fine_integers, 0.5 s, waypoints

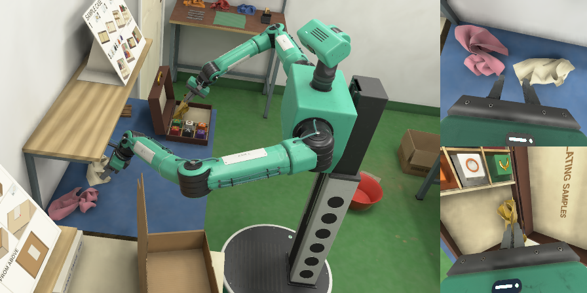R 561 -464 878, 50 0 -87, 87 2 50, 3. L 805 121 863, 55 0 -84, 1 -100 0, 41. Base. Camera 417 1350 2007, -3 -79 -61, -99 -6 13
56100,-46431,87809,19108,19429,5090,318,80524,12083,86338,30098,151,8973,4063,0,0,0

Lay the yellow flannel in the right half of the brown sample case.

53128,-46401,84681,18598,18877,5894,435,80515,12086,86351,30080,160,8970,4063,-1,1,2
